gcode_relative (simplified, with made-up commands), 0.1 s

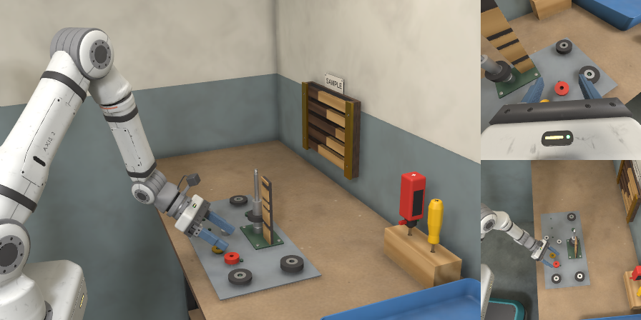R 489 293 898, 78 -24 -58, -30 -96 0, 70. Base. Camera 424 -828 1520, 9 93 -35, 99 -12 -5

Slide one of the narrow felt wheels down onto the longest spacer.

G91 G1 X-0.4 Y-16.9 Z-3.2 A0.1 B0.4 C0.6 S70.2
